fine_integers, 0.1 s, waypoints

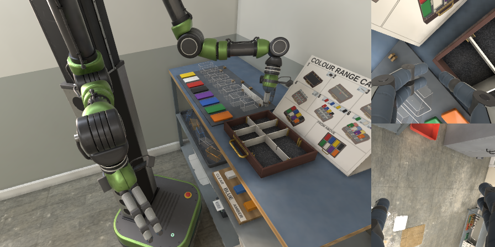R 294 -427 174, 46 -31 -83, 69 -47 56, 126, tips 0 -75 146, 12 74 147, -12 74 147. L 544 269 101, 4 23 -97, -17 -96 -23, 16, tips 0 17 146, 12 -16 147, -12 -16 147. Base. Camera 513 -628 643, -31 73 -60, 94 33 -9
29439,-42655,17359,22925,12162,3660,12610,0,-7486,14559,1152,7368,14672,-1151,7367,14672,54355,26942,10147,-28991,2546,-236,1624,0,1728,14574,1152,-1601,14672,-1152,-1611,14669,0,0,0

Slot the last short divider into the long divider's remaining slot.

29406,-42608,17391,22925,12161,3659,12610,0,-7483,14560,1152,7360,14675,-1151,7360,14675,53050,30445,10184,-28349,5392,-638,1680,0,1734,14570,1152,-1617,14670,-1152,-1626,14667,15,-8,-2
